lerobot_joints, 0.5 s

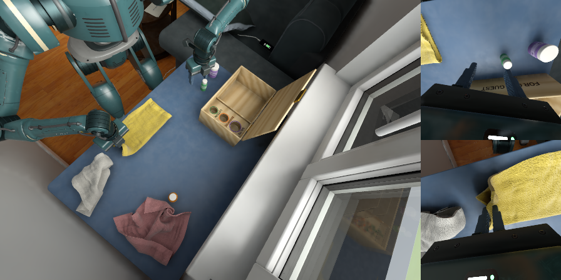R joints 30 50 -44 123 58 -101 42, 354 -217 782, 1 4 -100, -21 98 3, 9. L joints 97 57 -108 131 86 -79 67, 331 200 860, -1 0 -100, 14 99 0, 61. Torso joints 336. Base. Camera 693 -198 1576, -15 33 -93, 64 75 17
{"right_j1.pos": 29.7, "right_j2.pos": 49.5, "right_j3.pos": -44.2, "right_j4.pos": 123.1, "right_j5.pos": 58.0, "right_j6.pos": -100.7, "right_j7.pos": 42.5, "right_grip.pos": 8, "left_j1.pos": 97.2, "left_j2.pos": 56.6, "left_j3.pos": -107.7, "left_j4.pos": 131.4, "left_j5.pos": 85.5, "left_j6.pos": -78.9, "left_j7.pos": 66.7, "left_grip.pos": 56, "t1.pos": 336.3, "forward.pos": 0.0, "left.pos": 0.0, "turn_left.pos": 0.0}

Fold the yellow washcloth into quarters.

{"right_j1.pos": 48.3, "right_j2.pos": 44.2, "right_j3.pos": -58.1, "right_j4.pos": 127.8, "right_j5.pos": 65.2, "right_j6.pos": -108.7, "right_j7.pos": 59.0, "right_grip.pos": 5, "left_j1.pos": 97.2, "left_j2.pos": 56.6, "left_j3.pos": -107.7, "left_j4.pos": 131.4, "left_j5.pos": 85.5, "left_j6.pos": -78.8, "left_j7.pos": 66.7, "left_grip.pos": 56, "t1.pos": 336.2, "forward.pos": 0.0, "left.pos": 0.1, "turn_left.pos": 0.0}
